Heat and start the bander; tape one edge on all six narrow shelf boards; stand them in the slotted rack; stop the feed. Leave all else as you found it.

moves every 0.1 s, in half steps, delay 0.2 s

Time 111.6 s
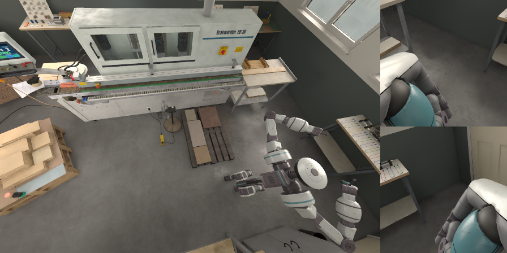C563 R930827271534574557584503446000t529554600i526559653m508555593e865829153 L894825397538587469460485409000t529446600i526440654m509445593e777813453

B561501500
B559501500
B556500499
B553500499
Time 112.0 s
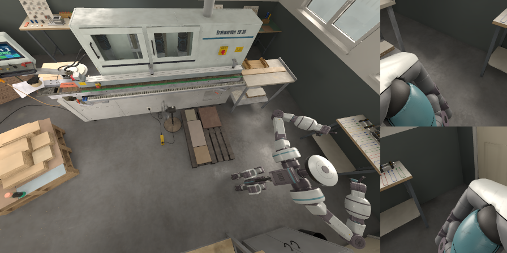C563 R956827277534574557584503446000t529554600i526559653m508555593e890829158 L919825402538587469460485409000t529446600i526440654m509445593e802813458

B550500500
B548501500
B545501500
B541501500
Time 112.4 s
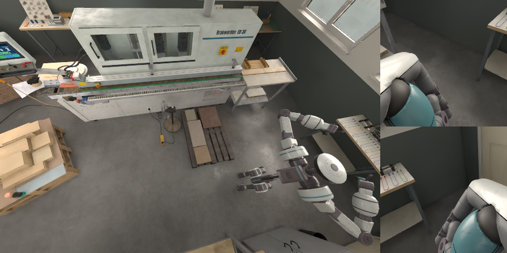C563 R977827281534574557584503446000t529554600i526559653m508555593e911829162 L941825406538587469460485410000t529446600i526440654m509445593e823813462

B538500500
B534500500
B531500500
B528501500
